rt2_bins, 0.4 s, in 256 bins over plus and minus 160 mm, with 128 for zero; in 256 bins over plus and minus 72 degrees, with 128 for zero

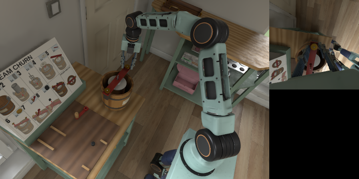R 529 -297 1026, 0 -1 -100, -90 -43 0, 38. Base. Camera 239 382 1749, 19 -59 -78, -86 -48 16

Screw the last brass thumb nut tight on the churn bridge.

0 128 128 128 128 128 189 185 128 128 128
